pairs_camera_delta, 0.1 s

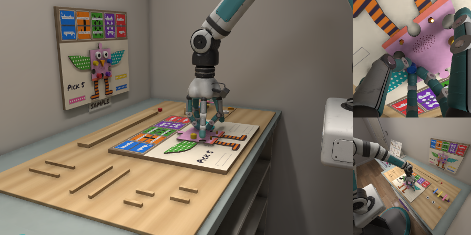R 83 24 1001, 0 97 26, -91 -11 40, 15, tips 0 -15 146, 97 -32 142, 9 12 146, -9 13 147, -90 -30 145. Base. Camera 336, 0 -96 -27

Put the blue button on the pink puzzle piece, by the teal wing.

position x=+0 y=+0 z=+0 grip=+1 thumb thumb_x=+0 thumb_y=+0 thumb_z=+0 index index_x=+0 index_y=+0 index_z=+0 middle middle_x=+0 middle_y=+1 middle_z=+0 ring ring_x=+0 ring_y=+1 ring_z=+0 little little_x=+0 little_y=+0 little_z=+0 | base forward=+0 left=+0 turn_left=+0.0
